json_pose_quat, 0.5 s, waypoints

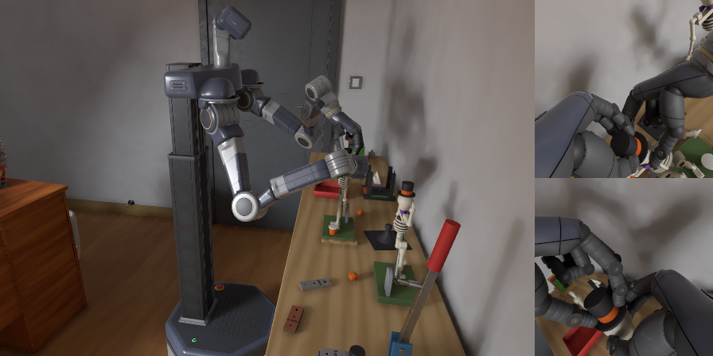R 494 -111 257, -34 84 -41, 93 38 0, 27, tips 16 25 124, 24 68 125, 7 66 125, -10 43 55, -22 42 51. L 491 -108 299, 1 0 -100, -98 19 -1, 19, tips 15 -30 124, 24 -65 125, 6 -64 124, -10 -42 56, -22 -42 51. Base. Camera 434 -1328 648, -16 92 -35, 98 18 1
{"right": {"position": [0.494, -0.111, 0.257], "rotation": [0.448, -0.470, -0.698, -0.303], "gripper": 0.027, "thumb": [0.016, 0.025, 0.124], "index": [0.024, 0.068, 0.125], "middle": [0.007, 0.066, 0.125], "ring": [-0.010, 0.043, 0.055], "little": [-0.022, 0.042, 0.051]}, "left": {"position": [0.491, -0.108, 0.299], "rotation": [0.001, -0.635, 0.772, -0.003], "gripper": 0.019, "thumb": [0.015, -0.030, 0.124], "index": [0.024, -0.065, 0.125], "middle": [0.006, -0.064, 0.124], "ring": [-0.010, -0.042, 0.056], "little": [-0.022, -0.042, 0.051]}, "base": [0.000, 0.000, 0.000]}

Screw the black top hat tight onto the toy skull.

{"right": {"position": [0.495, -0.111, 0.256], "rotation": [0.450, -0.470, -0.697, -0.302], "gripper": 0.012, "thumb": [0.022, 0.062, 0.109], "index": [0.020, 0.045, 0.116], "middle": [0.005, 0.050, 0.118]}, "left": {"position": [0.493, -0.108, 0.290], "rotation": [-0.002, -0.524, 0.852, -0.001], "gripper": 0.003, "thumb": [0.020, -0.065, 0.107], "index": [0.021, -0.048, 0.119], "middle": [0.005, -0.048, 0.117], "ring": [-0.011, -0.043, 0.056], "little": [-0.021, -0.042, 0.050]}}
